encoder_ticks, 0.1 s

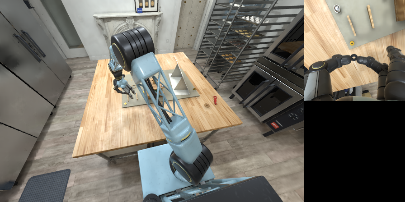R joints -29 41 -7 90 7 49 136, 732 305 1090, 0 1 -100, -45 -89 -1, 13, tips 0 -20 158, 30 100 174, 0 16 160, -30 101 174. Torso joints 645. Base. Camera 15 187 1791, 62 -14 -77, -22 -98 0
1717,2514,1967,3071,2123,2608,3599,13,0,-20,158,30,100,174,0,16,160,-30,101,174,645,0,0,2048

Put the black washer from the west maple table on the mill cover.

1756,2505,1954,3059,2127,2631,3574,0,0,-17,156,30,100,174,0,11,158,-30,100,174,645,0,0,2048
